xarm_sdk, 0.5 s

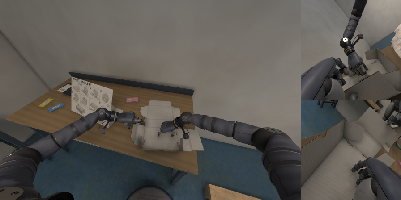R 477 -64 816, 1 -1 -100, -4 100 -1, 52, tips 15 3 124, 15 97 125, 6 44 74, -10 41 65, -21 39 59. L 464 124 926, 7 -52 -85, -11 85 -52, 29, tips 16 -16 107, 16 -78 107, 6 -44 74, -10 -40 66, -22 -39 60. Base. Head 6 43. Camera 126 9 1481, 73 7 -68, 10 -100 0
right.set_servo_cartesian([477.4, -63.9, 816.0, -179.5, 0.7, -177.5])
right.set_gripper_position(463)
right.move_thumb(14.7, 2.8, 124.1)
right.move_index(14.9, 96.5, 124.9)
right.move_middle(6.1, 43.8, 73.6)
right.move_ring(-9.6, 40.8, 65.1)
right.move_little(-21.5, 39.1, 59.0)
left.set_servo_cartesian([463.9, 124.0, 925.6, -148.4, 0.3, -172.7])
left.set_gripper_position(261)
left.move_thumb(15.6, -16.2, 106.8)
left.move_index(16.0, -77.7, 107.4)
left.move_middle(5.9, -43.6, 74.2)
left.move_ring(-10.1, -40.0, 65.9)
left.move_little(-21.7, -39.3, 59.8)
base.move(0.0, 0.0, 0.0)
head.move(5.7, 43.5)

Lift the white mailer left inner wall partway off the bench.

right.set_servo_cartesian([476.0, -71.5, 791.9, -176.7, -0.1, -177.8])
right.set_gripper_position(464)
right.move_thumb(14.8, 1.6, 124.3)
right.move_index(15.0, 91.9, 125.7)
right.move_middle(6.1, 43.8, 73.7)
right.move_ring(-9.6, 40.8, 64.7)
right.move_little(-21.3, 39.1, 59.1)
left.set_servo_cartesian([469.4, 76.2, 926.2, -148.3, 0.0, -172.6])
left.set_gripper_position(257)
left.move_thumb(15.7, -16.0, 106.3)
left.move_index(16.0, -77.8, 107.4)
left.move_middle(6.0, -43.6, 73.7)
left.move_ring(-10.2, -40.2, 65.8)
left.move_little(-21.1, -39.5, 59.5)
